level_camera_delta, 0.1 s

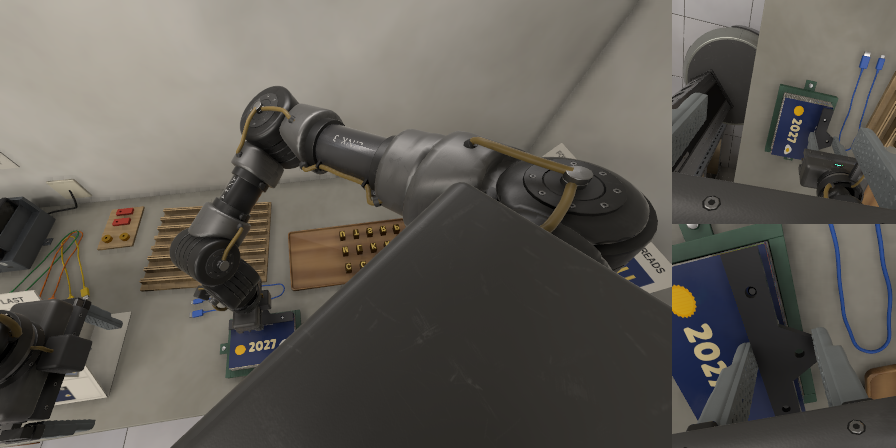R -184 669 190, -1 100 0, -14 -1 99, 42. L -319 416 46, 0 100 0, -14 0 99, 110. Base. Head -44 56. Camera 735, 0 83 56, 100 0 0

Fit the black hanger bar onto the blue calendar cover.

R500507500500500500492 L500500500 B500500500
